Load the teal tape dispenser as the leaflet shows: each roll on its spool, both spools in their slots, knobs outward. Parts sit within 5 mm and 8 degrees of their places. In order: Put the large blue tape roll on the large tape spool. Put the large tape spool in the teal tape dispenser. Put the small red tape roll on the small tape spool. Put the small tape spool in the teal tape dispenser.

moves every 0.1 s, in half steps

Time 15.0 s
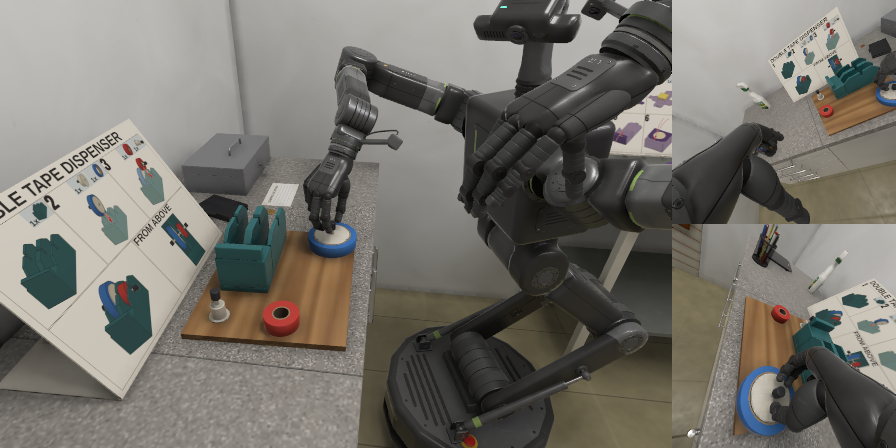C532 R498615428500600500442500419026t515526624i523567625m506567624r490541565l479539559e513559527 L548553343500600500599500514096t515512623i521394624m504394625r487393622l472396602e635549333

Rt501513497i499494498l501500497 Li501500500m501500500r500525500l501510505
Rt501510498r500500497l501501497 Li502500500m502500500r501555484l504540505
Rt500506499i500496499m500496499r500500497l501501497 Lr502559458l507562484
Ri500497500 Li502500500r502539446l506553457
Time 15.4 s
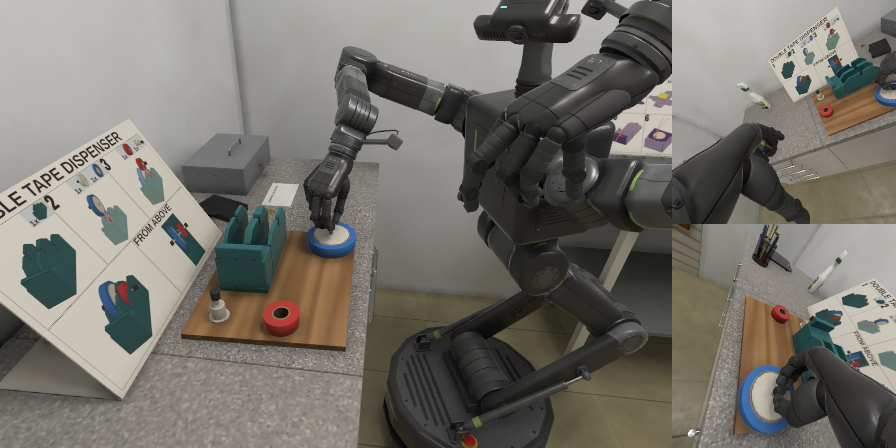C532 R498615428500600500442500419011t516535622i523562623m506562623r490541562l479540555e513559527 L548553343500600500599500514096t515512623i523395624m506394625r488447606l476436607e635549333

Rt500504499i500496500m500496500r500500497l500500498 Ll503525456
Rt501506499i500496500m500497500r500500497l500500498 Lr501502484l500503472
Rm500496500l500500498 Lr501500496l500500493
Rt499494502i501504501m500505502r500500499l501500500 Ll501500498
